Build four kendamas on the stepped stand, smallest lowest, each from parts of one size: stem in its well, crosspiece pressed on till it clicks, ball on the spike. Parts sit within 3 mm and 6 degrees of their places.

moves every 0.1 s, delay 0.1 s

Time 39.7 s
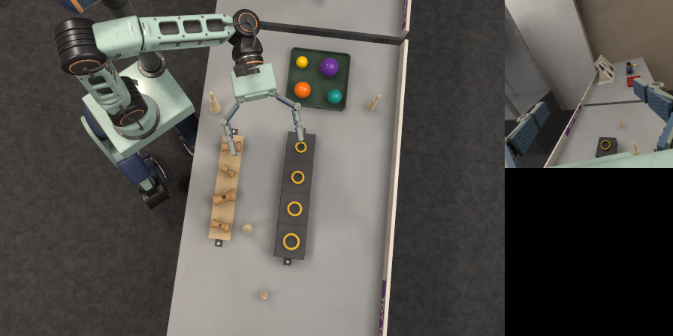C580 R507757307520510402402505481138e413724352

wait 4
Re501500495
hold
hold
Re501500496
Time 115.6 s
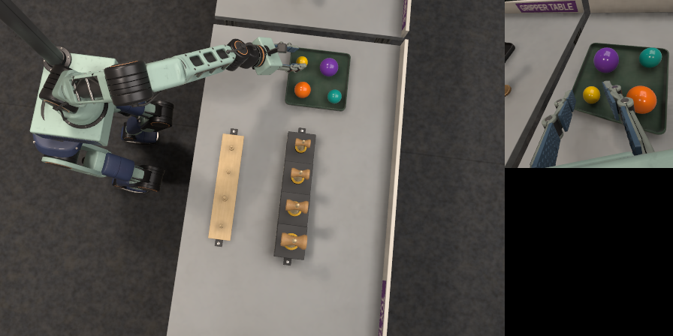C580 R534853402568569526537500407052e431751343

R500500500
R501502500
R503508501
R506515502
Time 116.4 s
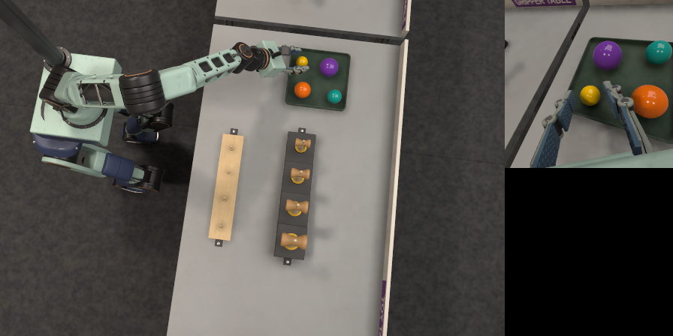C580 R538863404567569527537500407052e439762340

R503510501
R501503500
hold
hold
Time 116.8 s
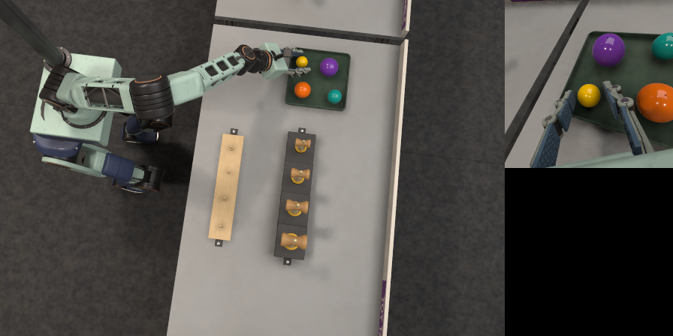C580 R539867404568569527537500407052e441764340

R500500500500500500460
R500500500500500500460
R500500500500500500460
R500500500500500500461
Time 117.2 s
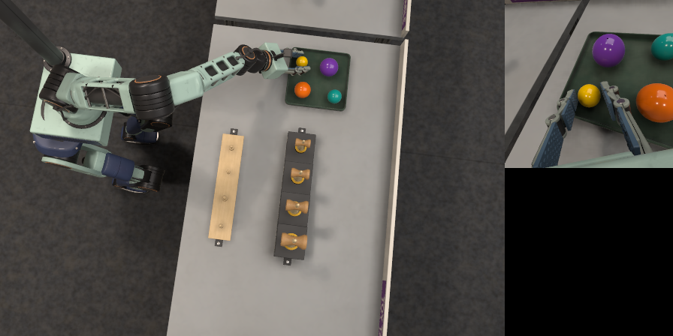C580 R539867404568569527537500407037e441764340

hold
hold
R500499500
R500491500
R500481498
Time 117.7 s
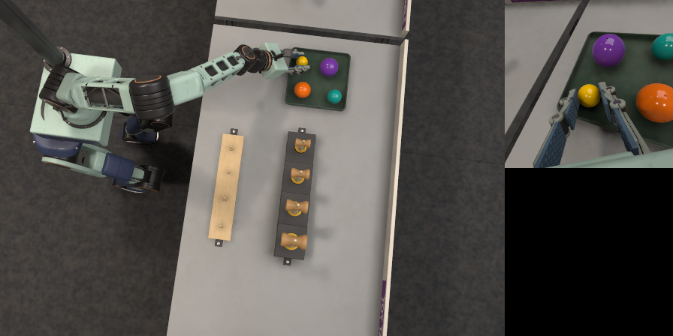C580 R539866404568569527537500407036e440763340

R500470491500502500500
R500463482500503500500
R499463470500505500500
R498466461500507500500e470468517
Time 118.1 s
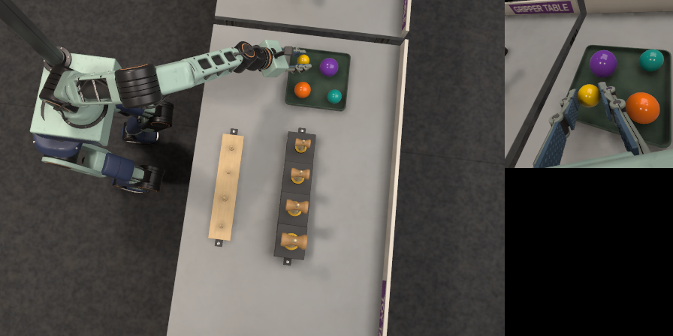C580 R539853399569568525534500406036e430750346

R498471458500508501500e472474514
R500472458500508500500e477483496
R499474455499508500500e480490477
R498477451499508501500
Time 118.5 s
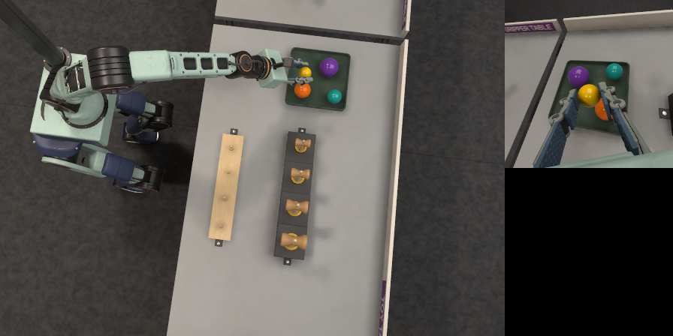C580 R538840380571569516522500403036e420741344

R498480451500508500500
R498483449500508500500
R498488449500508500500
R499493448500508500500
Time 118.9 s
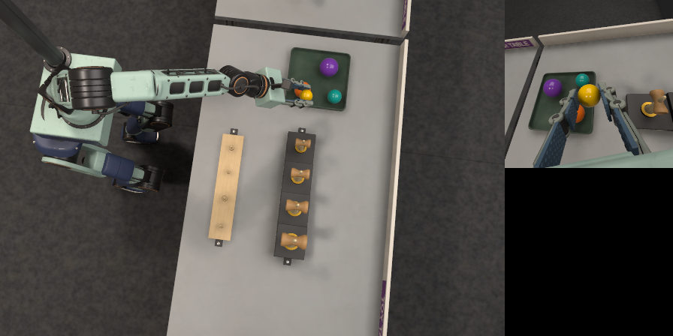C580 R537832358572569507510500401036e412740333

R498500450500507500500
R498506452500507500500
R499509463500506500500
R499509475500505500500
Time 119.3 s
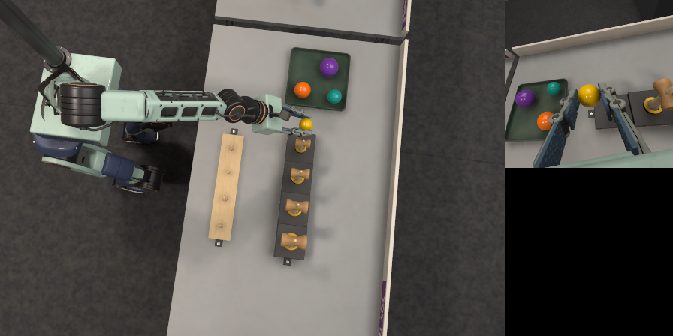C580 R536832337572569500500500400036e410742327

R499506487
hold
hold
hold
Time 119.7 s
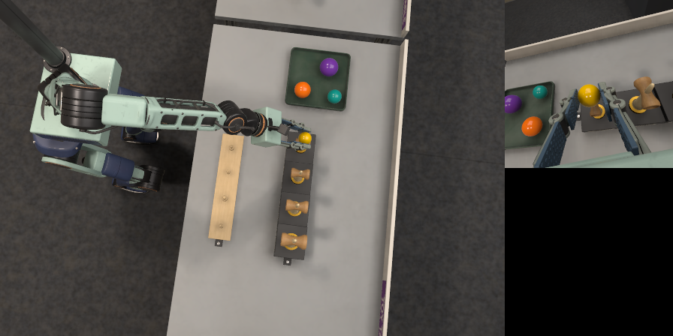C580 R536834332572569498497500400036e410742327

R500504500
R500508500
R500511500
R500512500
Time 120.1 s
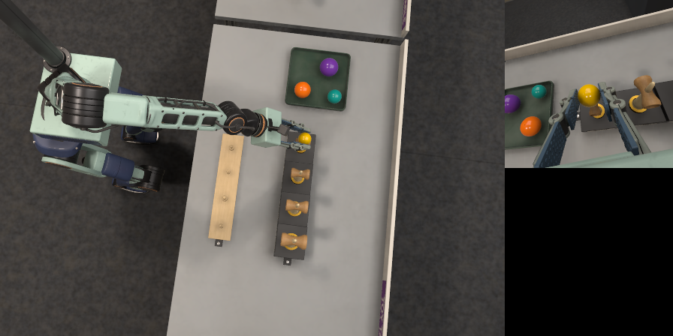C580 R536837332572569498496500400036e412742329

R500514500
R500513501
R500507501
hold
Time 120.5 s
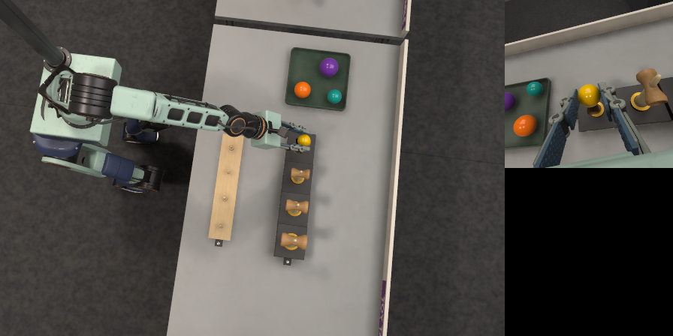C580 R536842332572569498497500400036e415742335

hold
R500500499500500500516
hold
hold
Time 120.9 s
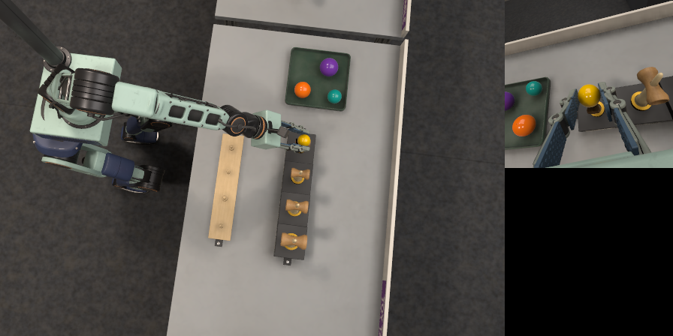C580 R536842332572569497496500400044e415742335

hold
hold
hold
R494495501500500500514
R486488502
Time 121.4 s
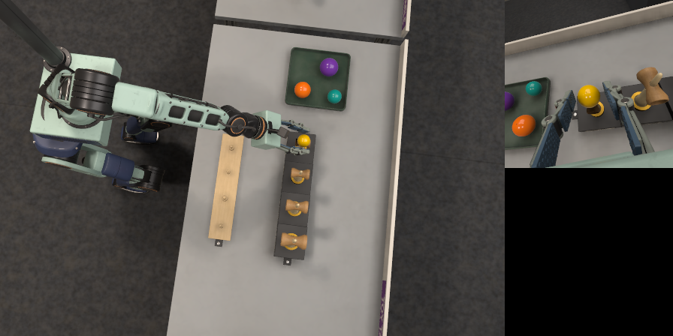C580 R536842332572569498496500400053e414741335

R477479505500498500500
R473478512500496500500
R479489526500492500500
R488505544500486500500
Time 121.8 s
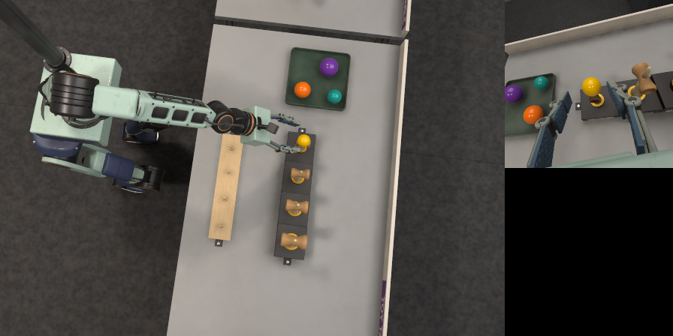C580 R526834336572569500500500400067e403736331

R498516549500484500500
R502520550501484500500
R505521549501484500500
R507523546500484501500
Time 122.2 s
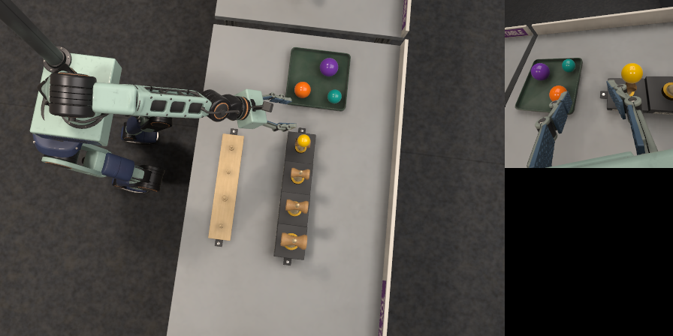C580 R525840357570569517524500403067e409740331

R513523542500484501500
R517521535500485500500
R517515524501488499500
R514510515501492499500
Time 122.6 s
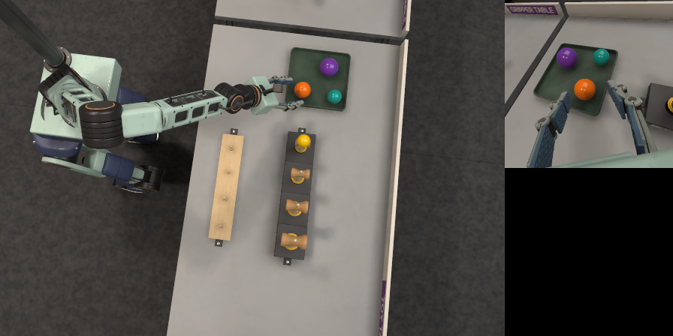C580 R531850374564570532545500411067e421758314

R508505505
R502502502500499500500
hold
R500500499
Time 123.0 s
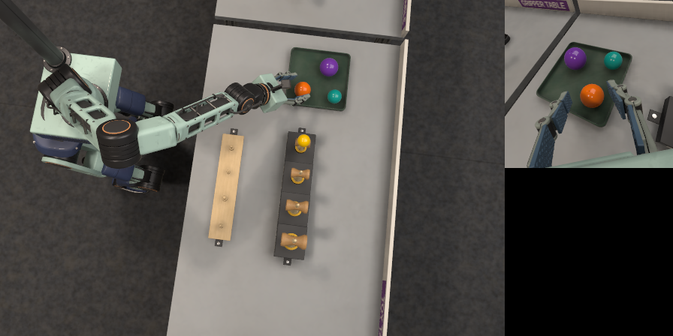C580 R534851377563569536550500413067e424763312

R501501500
R503508502
R505516503
R507522504
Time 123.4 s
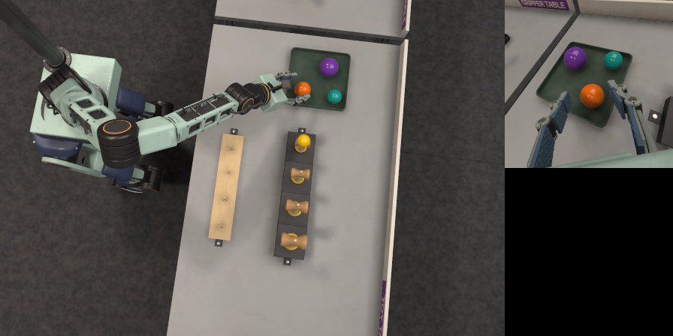C580 R535854377563569536550500413067e426764313

R508525505
R508523505499500500500
R506517503
R503509501
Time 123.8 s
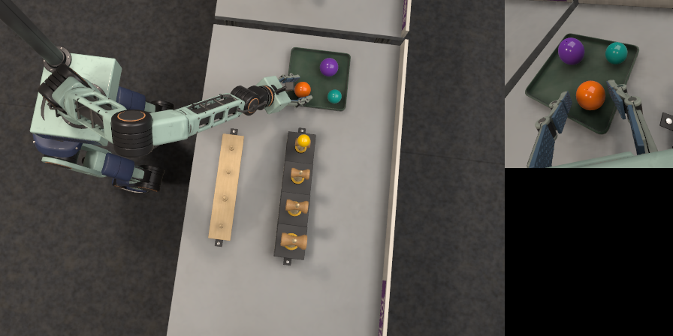C580 R538864379563569536550500413067e433764321

R501503500500500500500
hold
hold
R500499501500500500460
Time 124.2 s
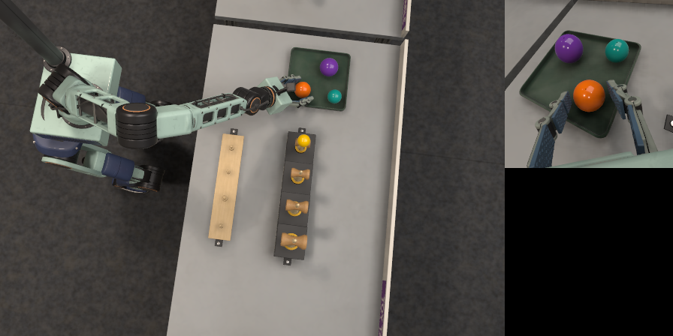C580 R539865379563569536550500413067e433764323

R500499500500500500460
R500500500500500500460
R500500500500500500460
R500500500500500500490
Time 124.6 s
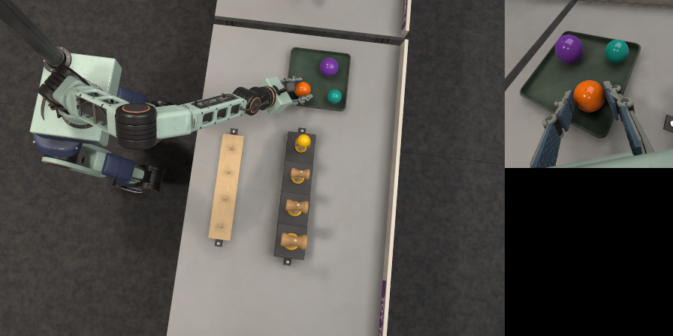C580 R539865379563569536550500413051e433764322

R500500500500500500490
R500500500500500500490
R500493501e496513479
R500483499e491515471
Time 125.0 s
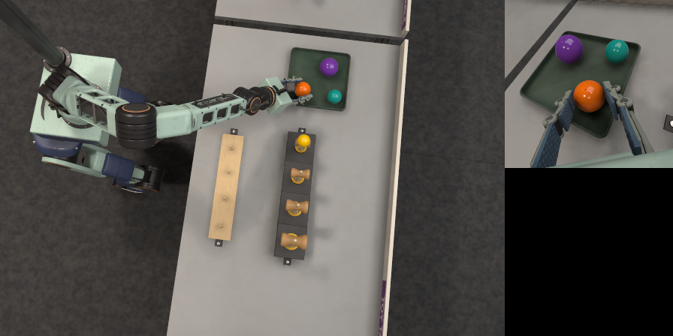C580 R539864380563569536550500413051e432766319

R503471489500502500500e486508474
R505464483501504500500e484502479
R508464472501507500500e484496484
R510466463500509500500e484493488
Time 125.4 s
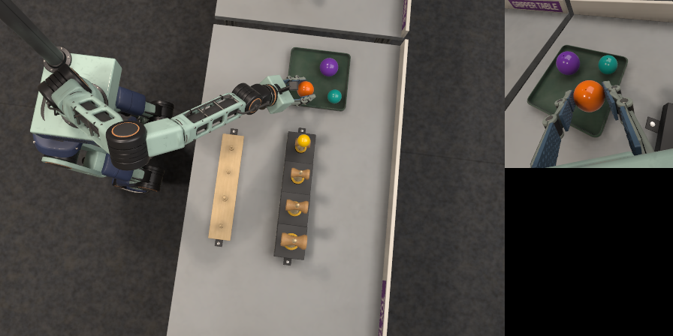C580 R541850372565569532544500410051e426767310

R510469460500509500500
R510470459500510499500
R507471459500510499500
R506471456500511500500
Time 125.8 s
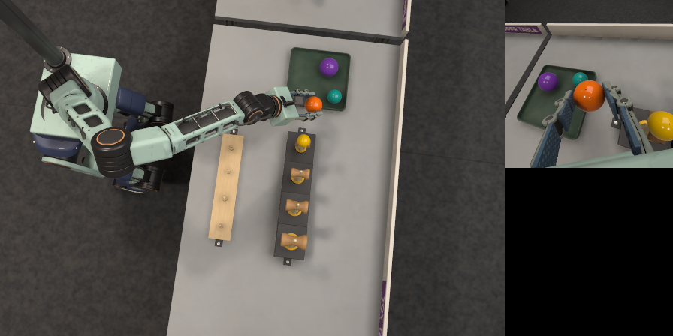C580 R544837354569569522531500405051e419763306

R504473455500511500500
R502474455500511500500
R499476454500511500500
R496477453500511500500
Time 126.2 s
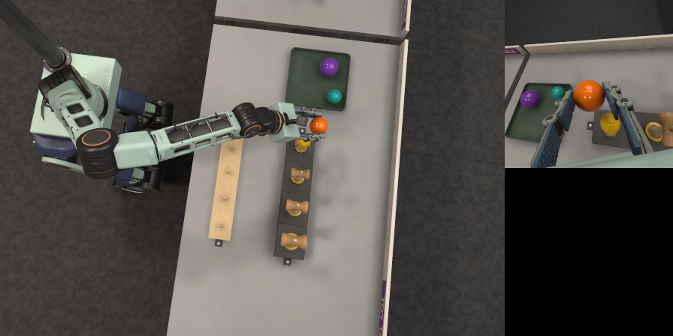C580 R545825334571570510514500401051e412759305

R493479453500511499500
R490481453499511500500e482492496
R487484453500511500500
R484487452500511500500
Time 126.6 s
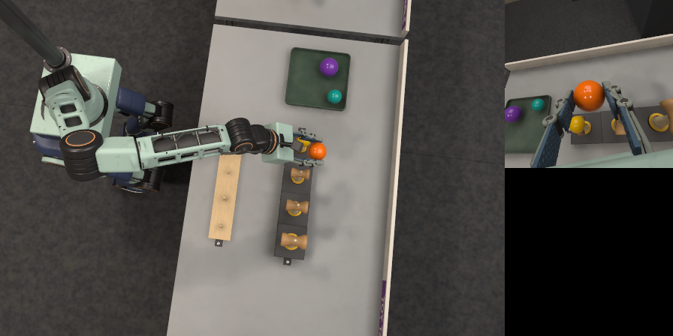C580 R541817314572569498498500400051e404756303

R481490453500510500500
R480493454500510500500
R482499456500510500500
R485505459499509500500
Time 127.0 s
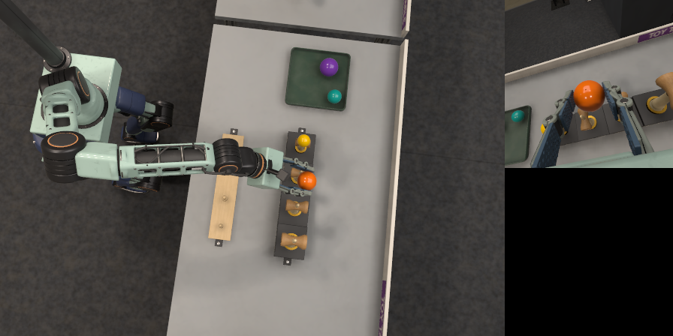C580 R532814293571569488482501402051e396753302

R491508468499507500500
R495507479500505500500
R498504490
hold
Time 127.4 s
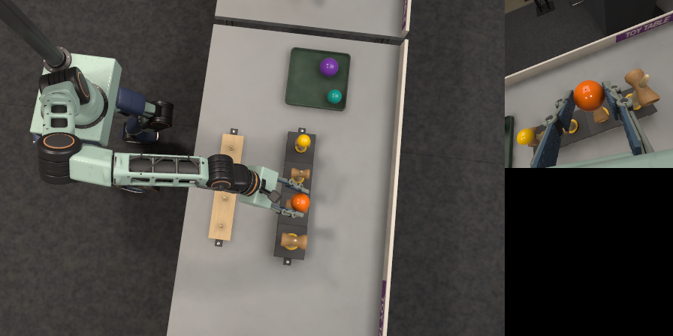C580 R530817283570569482475501403051e395753301

R500500500
hold
R500501500
R500503500
R499507501499500501500
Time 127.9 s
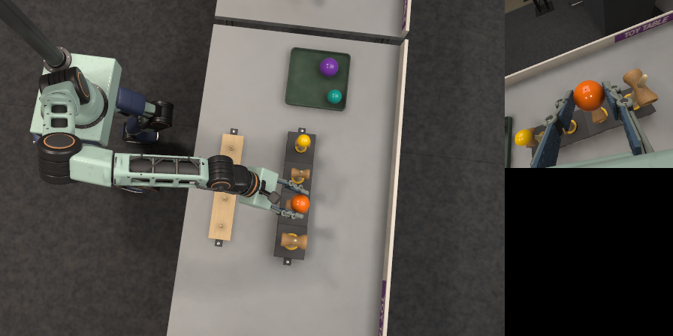C580 R530818283570569482475500403051e395753301

R499510501
R500510501
R500512499
R500513499
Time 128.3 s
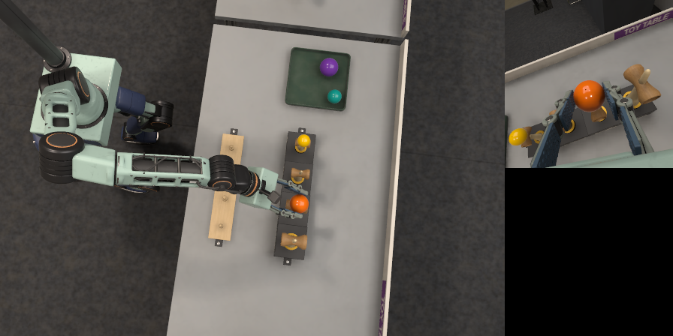C580 R529822283569570482475499403051e396753301

R500513501
R500512501
R500507500
hold
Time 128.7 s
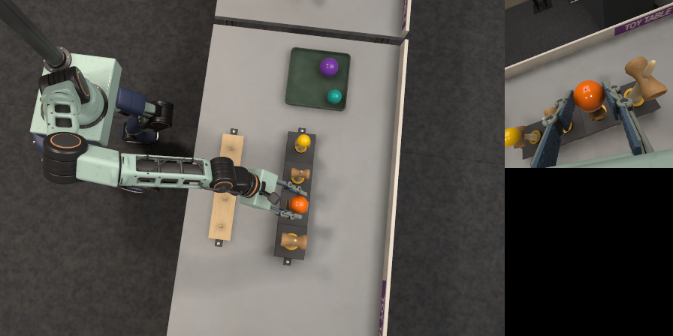C580 R530827283570569482475499403051e397753301

R499500500
hold
R500500500500500500516
hold
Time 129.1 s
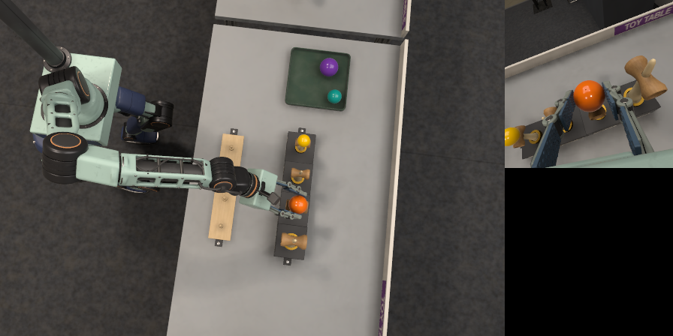C580 R529827283570569482475499403052e397753302

hold
hold
hold
hold
R493497502
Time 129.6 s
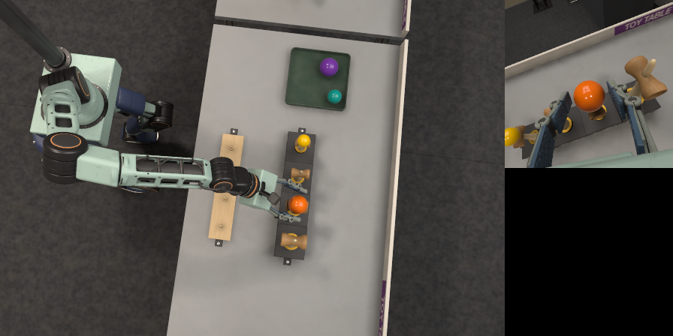C580 R529827283570569482475499403067e397753301

R484494504e484491503
R473489510e475484508
R469487518500499500500
R482489531499498500500
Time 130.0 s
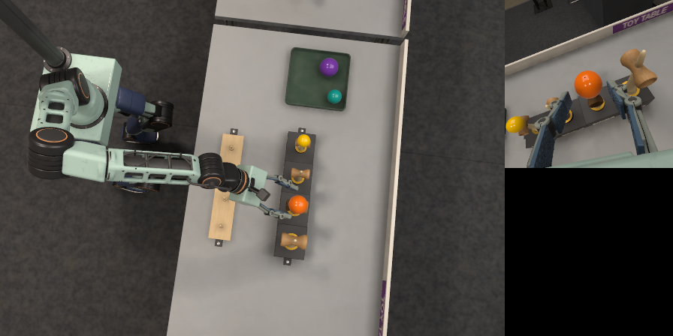C580 R519823288570569482476499403067e388746306

R501494542498497500500
R517500547497496501500
R522503545497497501500
R524505545497497500500e528497520
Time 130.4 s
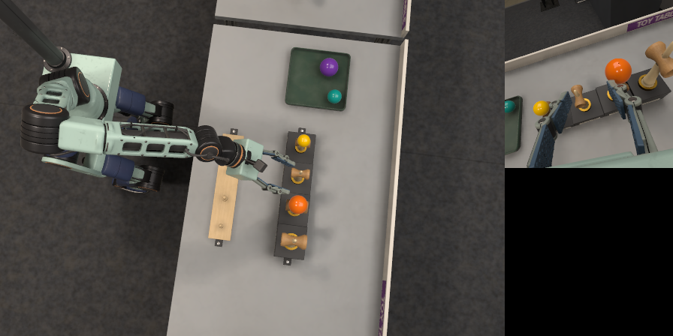C580 R524822307571569482480495402067e394740317

R524507545497496500500e527500517
R523510544497496500500e528503515
R523511545496496500500e529506513
R522513545496497500500e530509512
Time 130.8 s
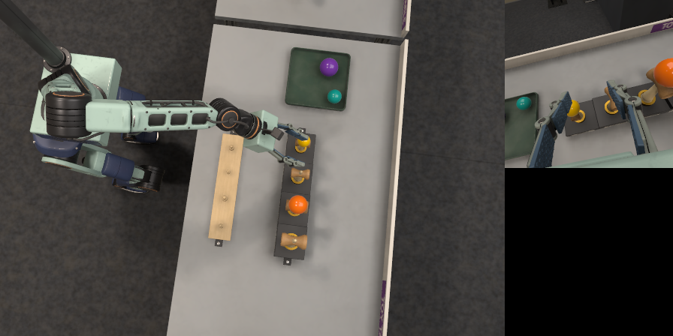C580 R534826326572568483486490402067e406741324

R522515543497497500500
R523517543497496499500
R522518541497496499500
R521520542497496500500
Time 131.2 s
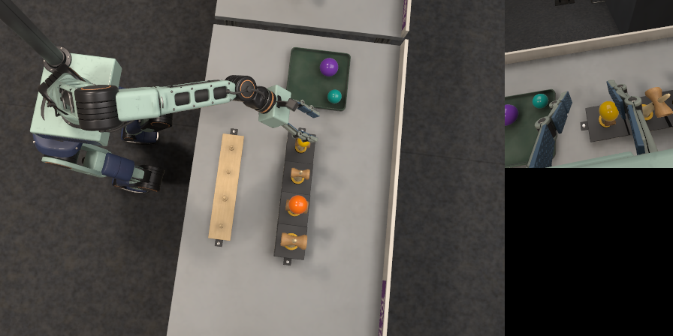C580 R544833345573566483491485402067e420747329

R521522541497497500500e532522512
R521523541497497499500e532524513
R520524540497496499500
R518524539497496499500
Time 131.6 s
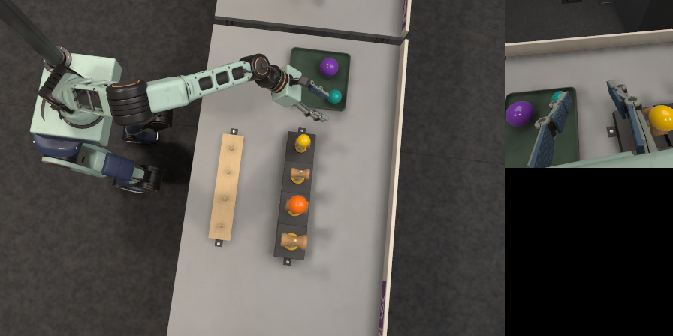C580 R553843363574565484496481402067e434757336

R516522535497497500500
R511516527498497500500
R506511518
R503505509499499499500
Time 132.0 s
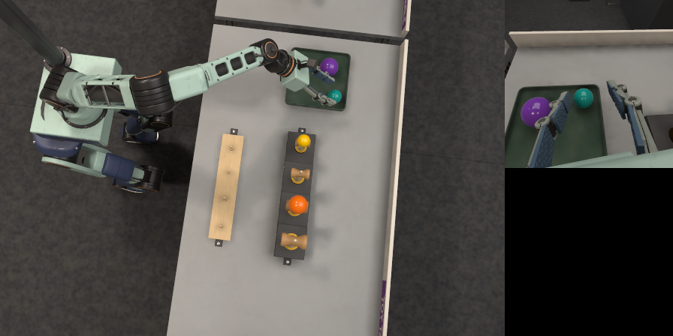C580 R559851375574565484499477403067e442765343

hold
hold
hold
hold
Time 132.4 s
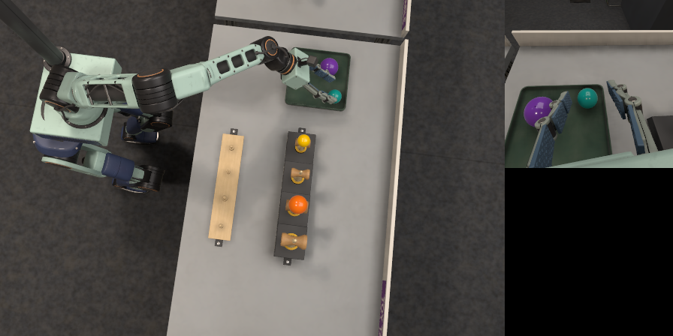C580 R559851376575564484499477403067e443765344

R503508500501500500493e504508497
R506516499e508514498
R509523499500500500500e511518501
R510524501e512519503
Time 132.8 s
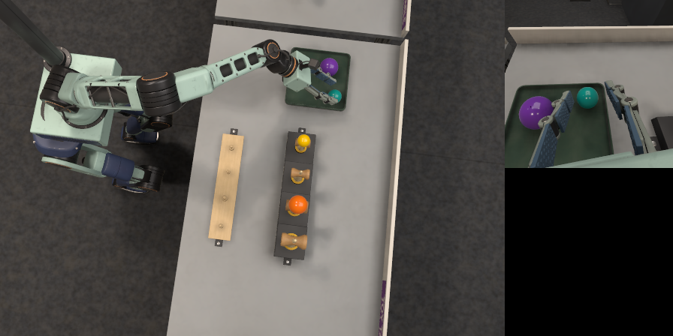C580 R561857375575565484499477403060e446770343

R509522500
R507517499
R503509500
hold
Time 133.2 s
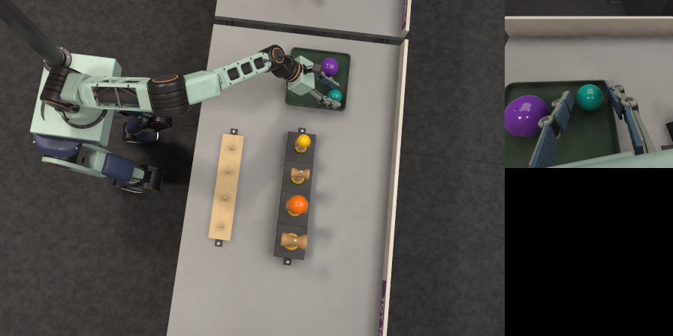C580 R565864376575564484499477403060e449776345

hold
hold
R500500500500500500460
R500500500500500500460
R500500500500500500460
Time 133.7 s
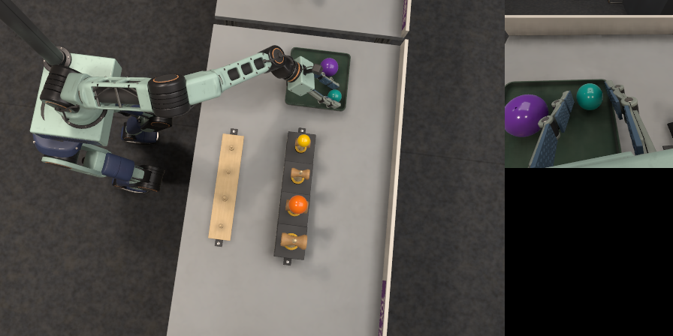C580 R564864375575564484499477403051e449776345

R500500500500500500460
R500500500500500500490
R500500500500500500490
R500498500500500500490
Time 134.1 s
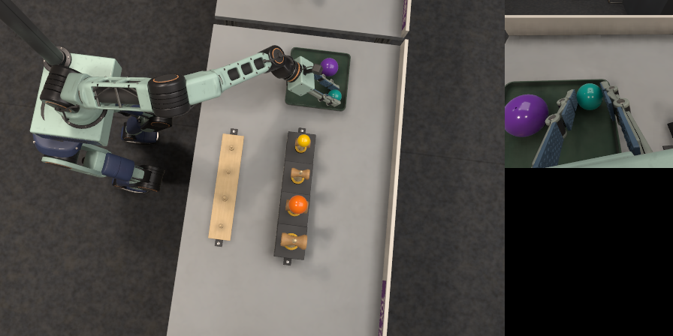C580 R564864375575564484499477403044e449776345

R500490500
R499480498
R496469491500501500500e488482493
R492461482500502500500e483475488
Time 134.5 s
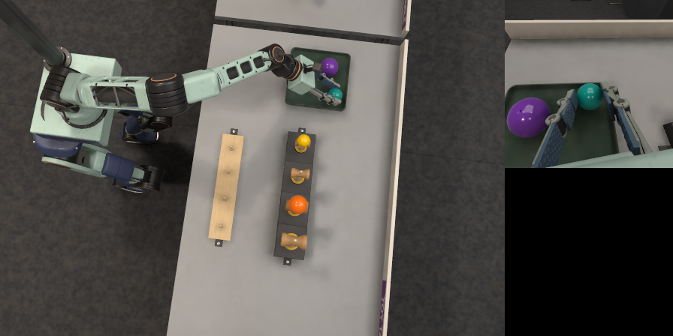C580 R564859375575564484499477403044e446771343

R487459471500503501500e477470485
R483462464500504501500e474470484
R482467461500505500500e473473483
R481468459500505500500
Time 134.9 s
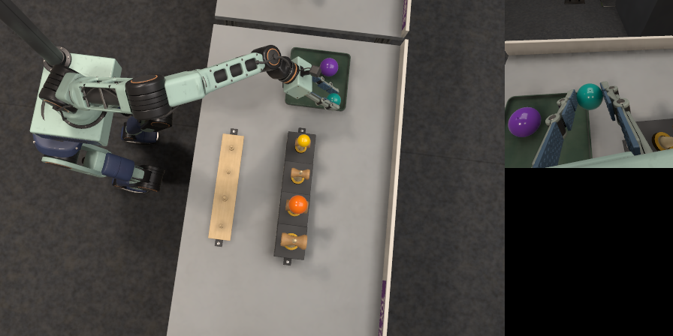C580 R558842362574564481494477403044e435758336

R480469457500505501500
R480472457500505501500
R480475456500505501500e470482487
R479477453500505500500e470484486
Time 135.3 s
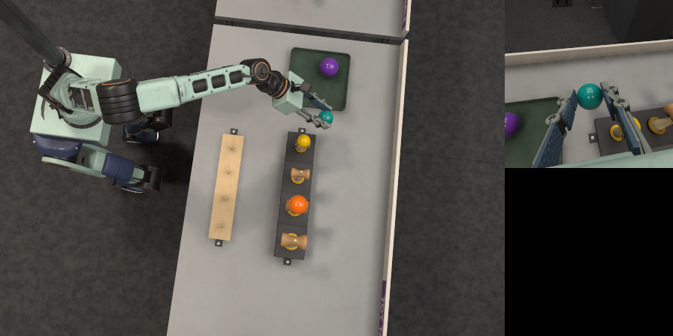C580 R549829343572565475487477403044e422748331

R479482452500504500500
R478486452500504501500
R478495453500505501500
R479502455500504500500
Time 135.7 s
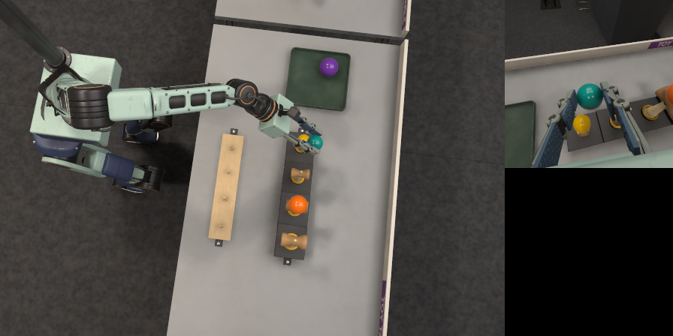C580 R539821322570565471481477404044e410742327

R485507466500503500500
R490508478500503500500
R495506490e498502495
Re499502496
